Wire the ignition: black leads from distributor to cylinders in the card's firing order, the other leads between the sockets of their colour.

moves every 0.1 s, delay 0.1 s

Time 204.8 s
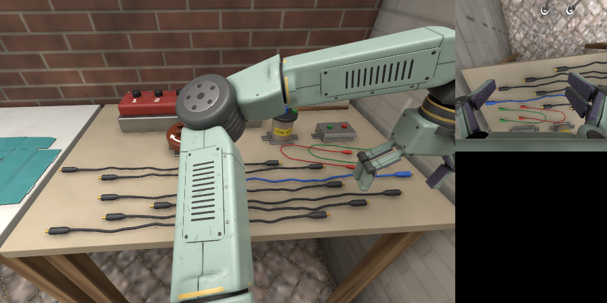C541 R578580320500600500400500505120e493548329

hold
B500501506
B499503519
B499505531
B499505533
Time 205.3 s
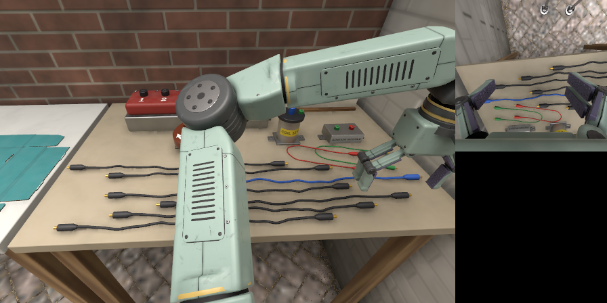C541 R578581320500600500400500505120e495548329

B500503521
hold
hold
hold
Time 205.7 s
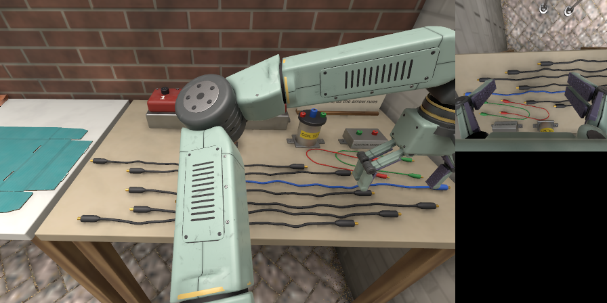C541 R578580320500600500400500505120e493548329

hold
R498500501500499500460
R488500504500494501460
R475500509500487501460
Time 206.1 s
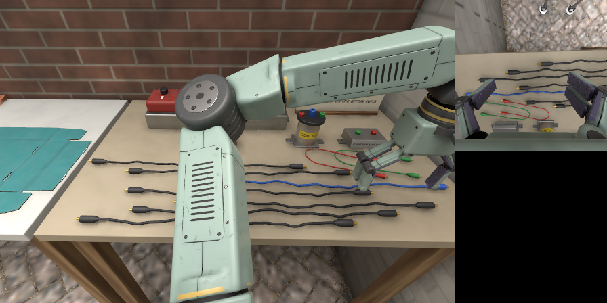C541 R578580320500600500400500505120e493548329

R459501515500479502460
R448502519500473502460
R443503521501470503460
R442504521501469504460
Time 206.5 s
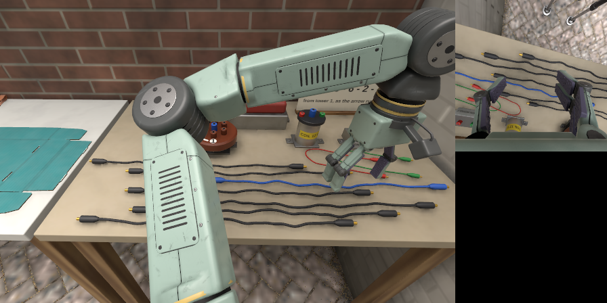C541 R559581326497600500404498471086e478547326

R443505521501469504460
R442505522502469503460
R441505522502469503460
R441505521502469503500
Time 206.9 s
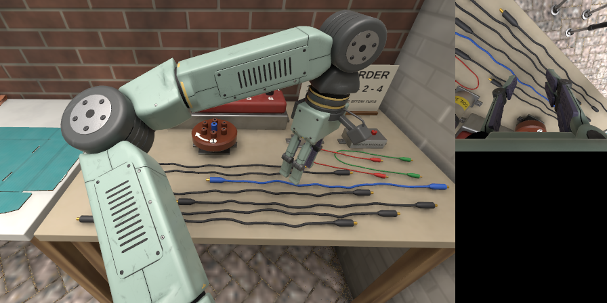C541 R535583335493600500427495432050e457547317

R442507520503470503500
R442508521503470503500
R443511520503470502500
R446514519503470501500
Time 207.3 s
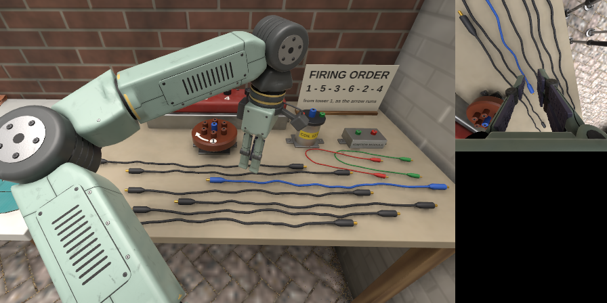C541 R510586344490600500464496407023e441548304

R460517514503475501500
R476517509503481501500
R491511504502490500500
hold
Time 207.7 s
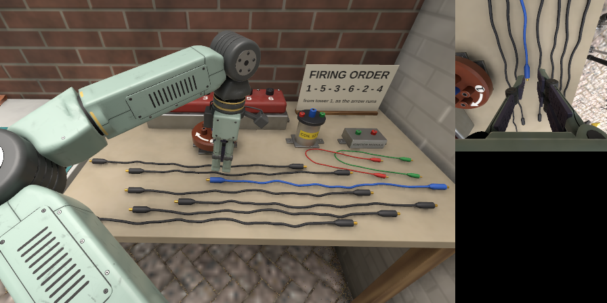C541 R495593349489599500497500400023e432551295

R500500500
hold
R500501500
R499511502500500499500
R498521504500500497500
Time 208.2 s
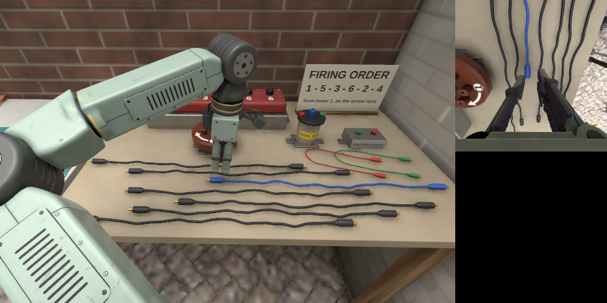C541 R495593349490599500498500400023e431551295

R498527505500500496500
R499527503500500496500
R499524501
R499519500
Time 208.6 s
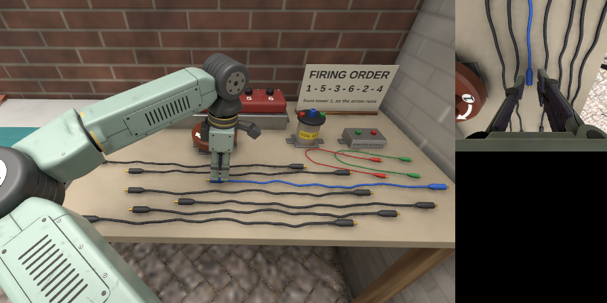C541 R494604351495600500498500400023e429558294

R500514500
R500509500
R500505500
hold
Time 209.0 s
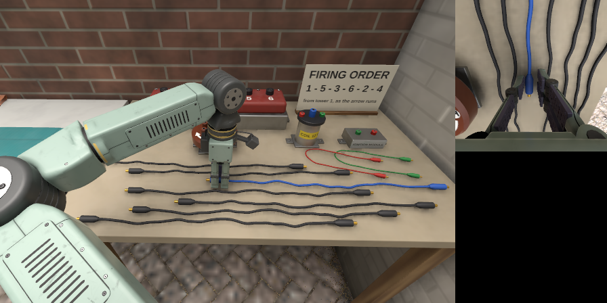C541 R494610351495600500498500400023e427561294

hold
R500500500500500500477
hold
hold
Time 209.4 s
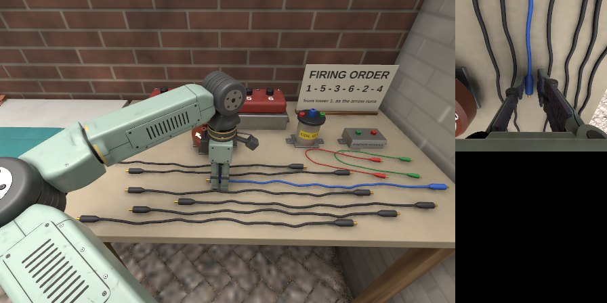C541 R494610351495600500498500400021e427562294

hold
hold
hold
hold
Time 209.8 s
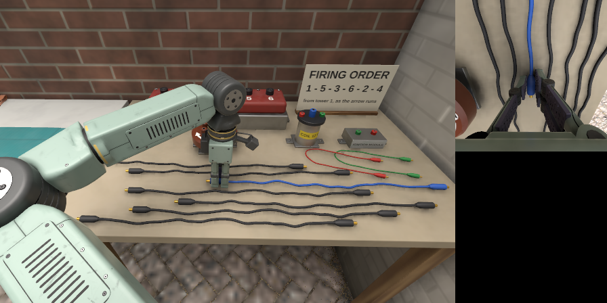C541 R494611351495600500498500400015e427562294

hold
hold
hold
R499491498500504499500
R498482496500510497500
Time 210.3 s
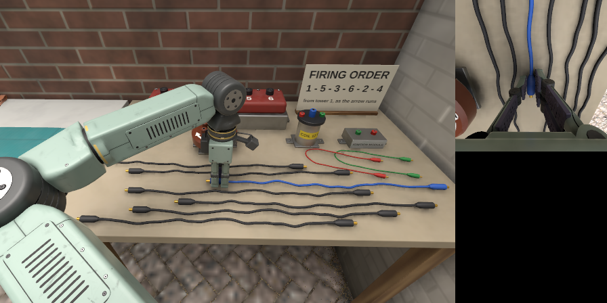C541 R494610351495600500497500400014e427562294

R495476490500519490500e488496479
R492476485497526484500e482504472
R485476481492526478500e482511472
R482480481486522474500e486513478
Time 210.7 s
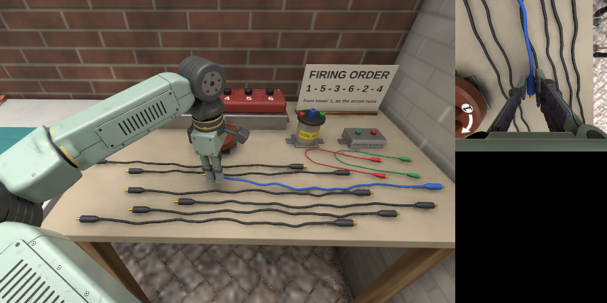C541 R491600346512599497468501405014e423561287

R479484483481516472500e491506484
R479486488477510472500e497501494
R479487496475503472500e501501503
R481489504475497472500e502509508
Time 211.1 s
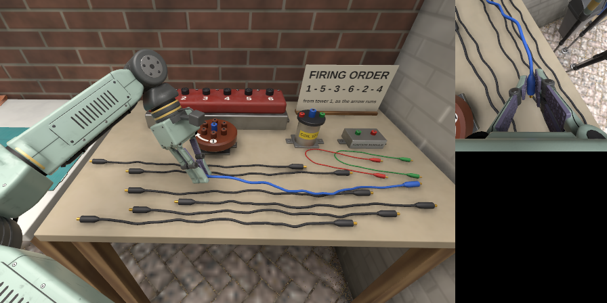C541 R483593340546582466449493414014e419564280

R485489514477491473500e502522512
R487488523479486474500e502530513
R490487531483480475500e500529507
R494487535488475477500
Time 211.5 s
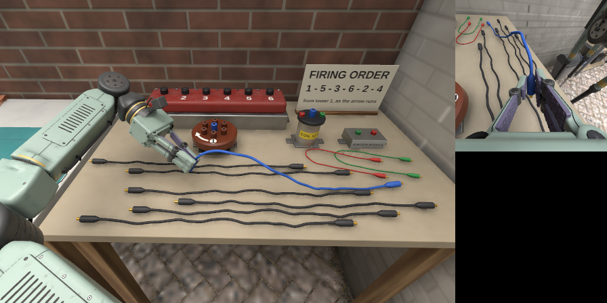C541 R476588347578544455458484411014e420572284

R497485539494469481500
R500482542500465485500
R502481539505464491500e485507464
R504481538507463494500
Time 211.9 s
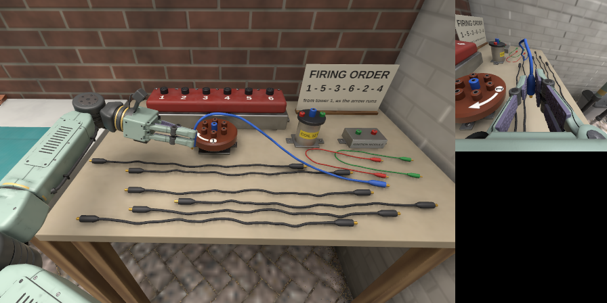C541 R475582363598519493496485401014e417581279

R505483535508462497500
R505485532508463498500
R505488528507464499500
R505490523506467499500e495486469
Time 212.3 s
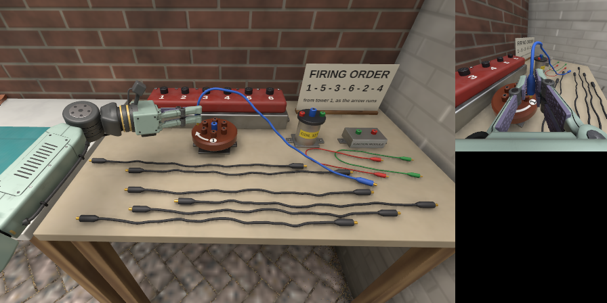C541 R477575378588512545546494411014e412582264

R505492520505468499500
R506495517504469500500
R507497514503471501500
R507498512502473501500
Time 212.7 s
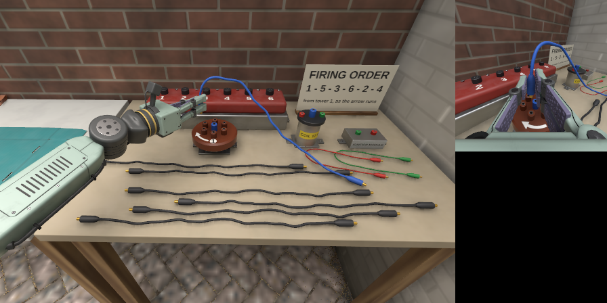C541 R479573387559508580580498441014e411574253

R506500508501477501500
R505501505501482501500
R503501503501488501500e512470510
R502501502500492501500e507485508
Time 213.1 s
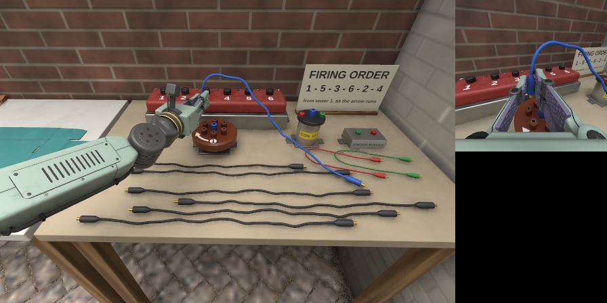C541 R480573390532507594595500467014e416551255

R501501501
hold
hold
hold
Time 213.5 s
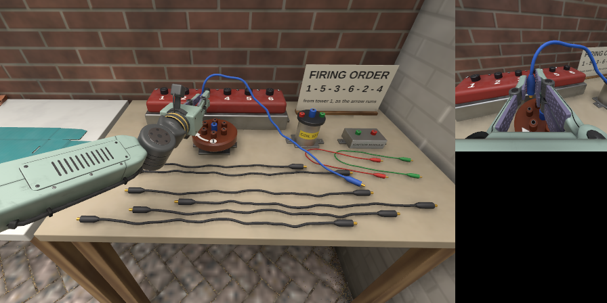C541 R481573391528507596596501472014e418547257

hold
R507504499
R513509499
R516513499
R515515499
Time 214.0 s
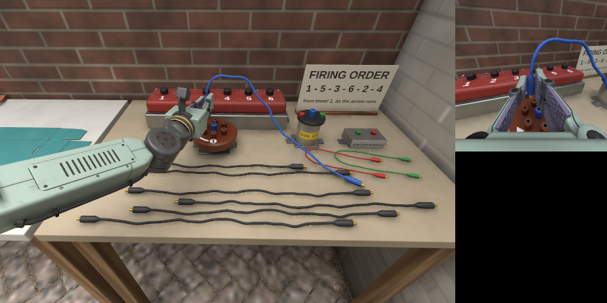C541 R484576390528507596596501472014e418547259

R510513499
R506510499
hold
R500502500
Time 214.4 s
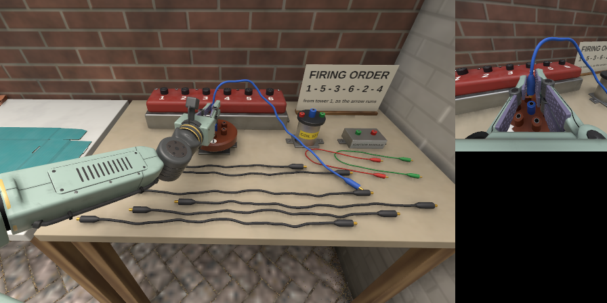C541 R488581390528507596596501472014e418550263

hold
hold
R500505499502500498500
R500510499504500497500
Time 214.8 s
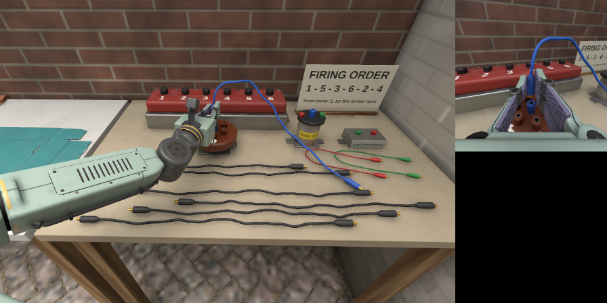C541 R488581390528507596596501472014e418550263

R500512499
R500509500
R500509499
R500512500
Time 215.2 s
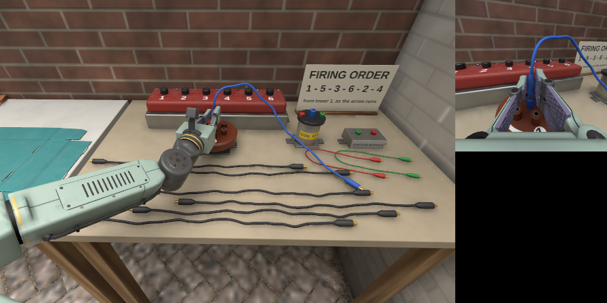C541 R488585390528503596596499472014e415560264

R500517501498500500500
R500519502496500501500
R500518502495500501500
hold
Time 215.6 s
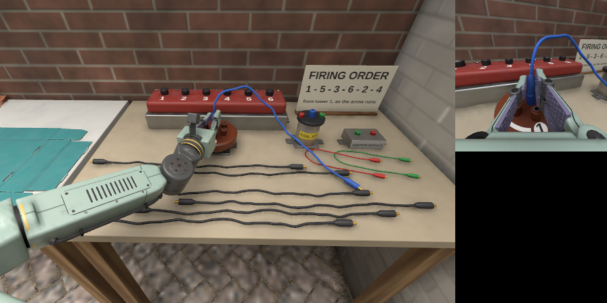C541 R488588390528502596596500472014e414563265

R500507501497500500500
R500500500499500500500
R500499500
hold
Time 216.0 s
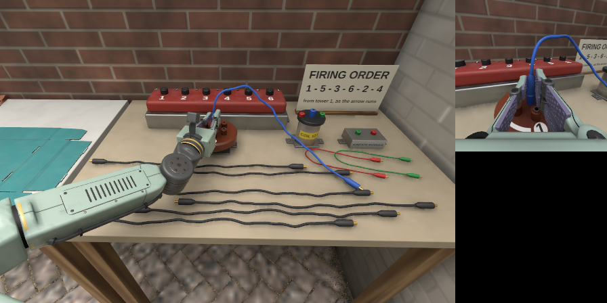C541 R488588390528503596596499472014e414562264

hold
hold
R500499500500500500510
R500499500500500500509
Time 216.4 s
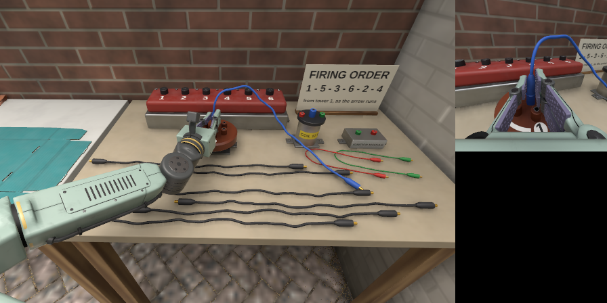C541 R488588390528503596596499472014e414562264

hold
R499500500
R499500498
R496497488
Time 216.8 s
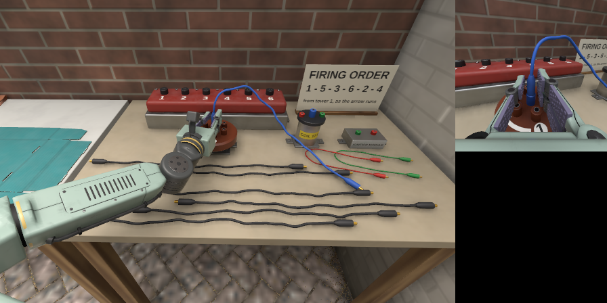C541 R488587390528503596596499472024e414561264

R496495477499500498500
R510492472494499489500
R529492476487497480500
R548497488482498479500e514470525
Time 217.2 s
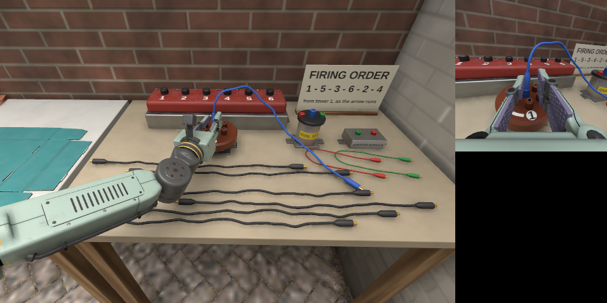C541 R490585380527506596596487474024e414559257

R559502500481500484500e515486545
R564504503481501489500e516498554
R565504499481501493500e521498556
R563503492481501496500e527500556
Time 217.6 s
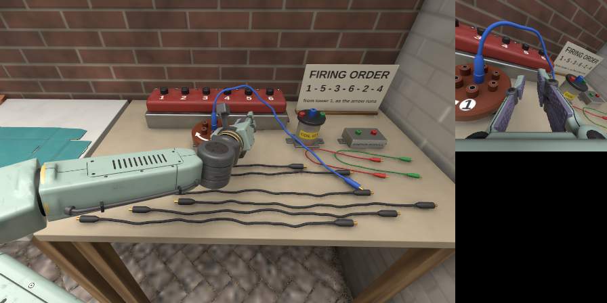C541 R514585379530526592590461482024e420551273

R563503485480500498500e530502556
R560503478479499499500e536502555
R558502473478497499500e542501554
R558501470476495498500e551496552
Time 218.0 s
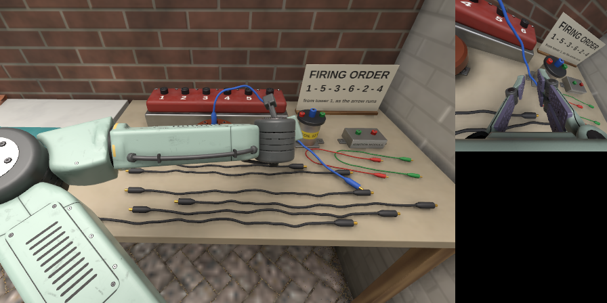C541 R541586373530550581589455495024e433552297

R557501468473493499500e559498551
R556501468470491500500e568499548
R553504469468490501500e570496538
R549506473466489502500e569494529
